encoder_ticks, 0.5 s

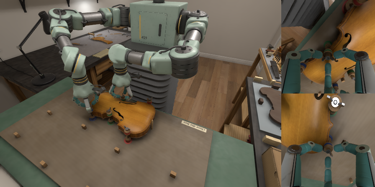R joints 96 24 -114 89 -107 80 -131, 536 -124 918, 0 0 -100, 99 -17 0, 33, tips 0 -24 132, 21 12 133, -22 12 132. L joints 84 11 -98 110 -130 101 144, 389 -22 917, 0 0 -100, 26 97 0, 32, tips 0 24 133, 21 -12 132, -21 -12 133. Torso joints 412. Base. Camera 850 332 1392, -69 -37 -62, -47 88 0
3136,2322,746,3060,830,2959,562,33,0,-24,132,21,12,133,-22,12,132,2998,2172,935,3297,564,3192,3683,32,0,24,133,21,-12,132,-21,-12,133,412,0,0,2048

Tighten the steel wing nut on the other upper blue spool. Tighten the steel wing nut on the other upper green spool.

3135,2322,743,3060,832,2953,524,21,0,-24,132,14,8,133,-14,9,132,2991,2171,939,3295,556,3198,3719,17,0,18,133,14,-7,132,-13,-8,133,412,0,0,2048
